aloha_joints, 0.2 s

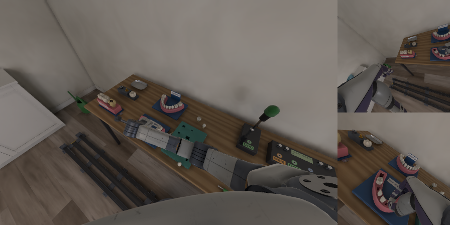R joints 35 -4 -60 76 -9 -90 96, 557 69 102, 10 15 -98, 82 -57 0, 2, tips 15 34 124, 16 57 126, 7 45 63, -10 42 56, -22 42 51. L joints -26 76 69 123 87 -97 20, 372 457 498, 0 0 -100, -100 0 0, 96, tips 15 12 123, 21 -106 124, 4 -106 125, -13 -107 122, -28 -104 102. Torso joints 797. Base. Head -11 50. Camera 126 -15 744, 64 -12 -76, -19 -98 0
[-0.462, 1.327, 1.206, 2.139, 1.527, -1.702, 0.341, 1.00, 0.015, 0.012, 0.123, 0.021, -0.106, 0.124, 0.004, -0.106, 0.125, -0.013, -0.107, 0.122, -0.028, -0.104, 0.102, 0.619, -0.066, -1.054, 1.329, -0.151, -1.576, 1.671, 0.02, 0.015, 0.034, 0.124, 0.016, 0.057, 0.126, 0.007, 0.045, 0.063, -0.010, 0.042, 0.056, -0.022, 0.042, 0.051, 0.797, 0.000, 0.000, 0.000, -0.193, 0.867]

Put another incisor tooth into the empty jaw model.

[-0.462, 1.327, 1.205, 2.139, 1.526, -1.701, 0.341, 1.00, 0.015, 0.012, 0.123, 0.021, -0.106, 0.124, 0.004, -0.106, 0.125, -0.013, -0.107, 0.122, -0.028, -0.104, 0.102, 0.623, -0.065, -1.063, 1.319, -0.147, -1.569, 1.669, 0.00, 0.016, 0.049, 0.119, 0.019, 0.039, 0.119, 0.007, 0.045, 0.063, -0.011, 0.042, 0.057, -0.021, 0.041, 0.051, 0.797, 0.000, 0.000, 0.001, -0.192, 0.866]
